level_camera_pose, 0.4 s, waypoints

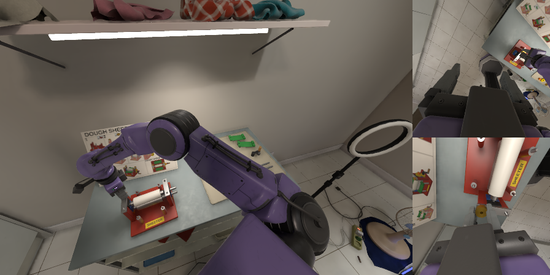R -354 565 275, 0 100 0, 70 0 -71, 25. L -559 242 83, 0 100 0, 74 0 67, 94. Base. Head -42 42. Camera 717, 0 67 74, 100 0 0
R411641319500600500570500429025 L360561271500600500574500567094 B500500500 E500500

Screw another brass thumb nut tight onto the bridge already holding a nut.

R412641319500600500569500428040 L360560271
